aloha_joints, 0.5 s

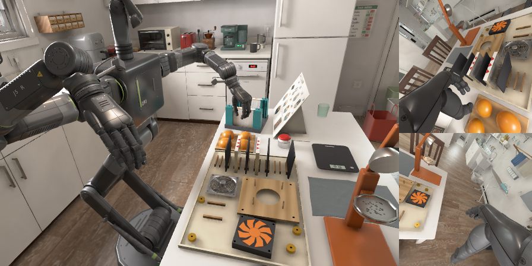R joints 90 108 -50 129 90 -92 41, 274 -456 1160, 0 0 -100, 94 -35 0, 96, tips 15 -12 123, 21 106 124, 4 106 125, -13 107 122, -28 104 102. L joints 95 75 -103 124 72 -47 22, 410 254 950, 0 1 -100, -84 54 0, 26, tips 15 -26 124, 24 -67 125, 6 -67 126, -10 -40 66, -21 -39 60. Torso joints 307. Base. Camera 600 -840 1452, -31 83 -47, 95 32 -6
[1.663, 1.316, -1.790, 2.170, 1.253, -0.823, 0.392, 0.27, 0.015, -0.026, 0.124, 0.024, -0.067, 0.125, 0.006, -0.067, 0.126, -0.010, -0.040, 0.066, -0.021, -0.039, 0.060, 1.573, 1.883, -0.877, 2.246, 1.569, -1.600, 0.711, 1.00, 0.015, -0.012, 0.123, 0.021, 0.106, 0.124, 0.004, 0.106, 0.125, -0.013, 0.107, 0.122, -0.028, 0.104, 0.102, 0.307, 0.000, 0.000, 0.000]

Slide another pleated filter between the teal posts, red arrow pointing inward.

[1.619, 1.027, -1.772, 2.265, 0.841, -1.146, 1.240, 0.28, 0.015, -0.026, 0.124, 0.024, -0.067, 0.125, 0.006, -0.067, 0.126, -0.010, -0.040, 0.066, -0.021, -0.039, 0.060, 1.574, 1.882, -0.875, 2.245, 1.570, -1.602, 0.711, 1.00, 0.015, -0.012, 0.123, 0.021, 0.106, 0.124, 0.004, 0.106, 0.125, -0.013, 0.107, 0.122, -0.028, 0.104, 0.102, 0.307, 0.000, 0.000, 0.000]
